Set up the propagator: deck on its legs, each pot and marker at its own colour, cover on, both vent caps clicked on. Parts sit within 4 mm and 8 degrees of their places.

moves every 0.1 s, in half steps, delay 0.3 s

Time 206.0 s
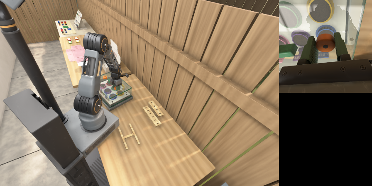C543 R460687463500600501565501424037e447570412

hold
hold
R501488498
R501468494
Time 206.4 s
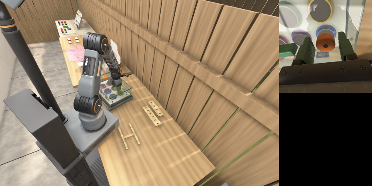C543 R460686463500600501565501424052e447570412

R506446475
R511430446
R517422421
R522420406
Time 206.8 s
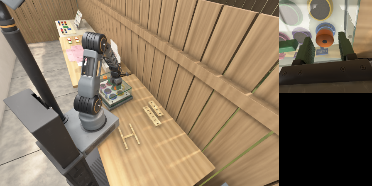C543 R461680461500600501565501424052e446567406

R520430412
R515448432
R509470459
R504488481
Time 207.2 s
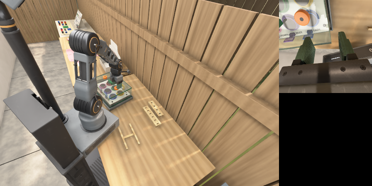C543 R465663443500600502565501424052e441559382

hold
hold
hold
hold
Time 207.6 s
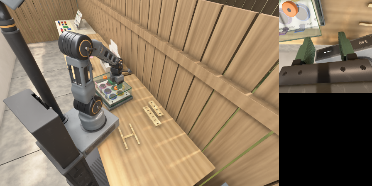C543 R466659437500600501565501424052e439558375

hold
hold
hold
hold
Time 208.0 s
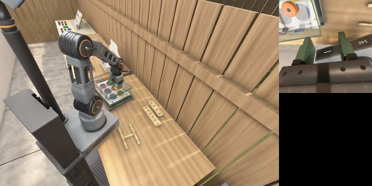C543 R466659437500600501565501424052e439558375

hold
hold
